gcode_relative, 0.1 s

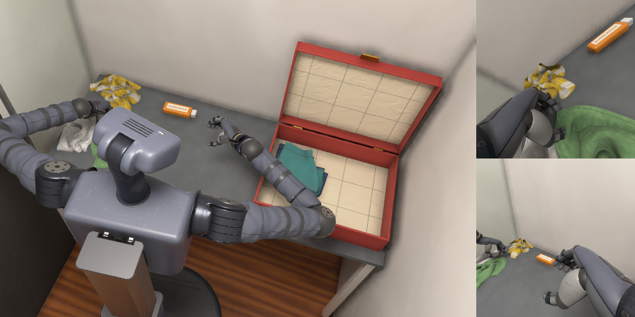R 502 -88 191, 6 66 -75, 94 21 26, 52, tips 15 13 124, 21 80 125, 4 80 126, -12 81 122, -28 83 109. L 570 354 43, 1 -1 -100, -100 2 -1, 33, tips 15 -23 124, 21 -71 125, 4 -71 125, -13 -72 121, -28 -74 109. Base. Camera -425 -290 1484, 55 6 -83, 20 -98 7

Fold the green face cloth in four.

T1 G91 G1 X0.0 Y-4.6 Z0.8 A2.3 B1.6 C-1.6 S51.8
T2 G91 G1 X0.2 Y0.8 Z-6.9 A0.0 B0.0 C0.0 S33.6
